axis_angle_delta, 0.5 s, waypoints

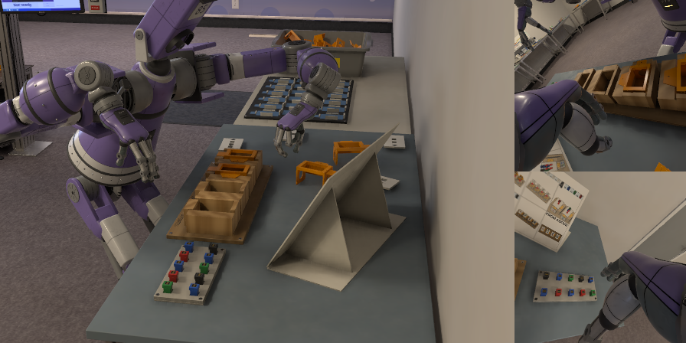R 431 -360 247, 0 0 -100, 100 0 0, 96, tips 15 -12 123, 21 106 124, 4 106 125, -13 107 122. L 456 167 140, -1 1 -100, 27 96 0, 28, tips 15 -26 124, 24 -69 125, 6 -68 125, -10 -40 66. Base. Camera 1564 -1265 843, -60 70 -39, 76 65 0

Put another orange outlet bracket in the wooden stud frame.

right position: 0.0 0.0 0.0; thumb: 0.0 0.0 0.0; index: 0.0 0.0 0.0; middle: 0.0 0.0 0.0; ring: 0.0 0.0 0.0
left position: -1.8 6.4 0.6; rotation: -0.01 0.00 -1.00 41.2; thumb: 0.0 0.0 0.0; ring: 0.0 0.0 0.0
base: 0.0 0.0 0.0
